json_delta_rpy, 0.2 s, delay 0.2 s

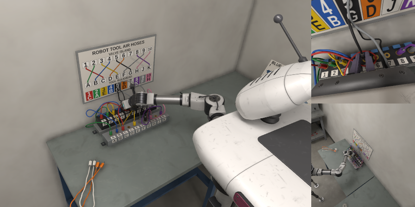R 965 99 128, 76 10 -64, 14 -99 1, 14. Base. Camera -142 542 1025, 69 -41 -60, -47 -88 6

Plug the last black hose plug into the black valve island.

{"arm": {"position": {"x": -0.4, "y": 0.2, "z": -5.6}, "grip": 0.00}}
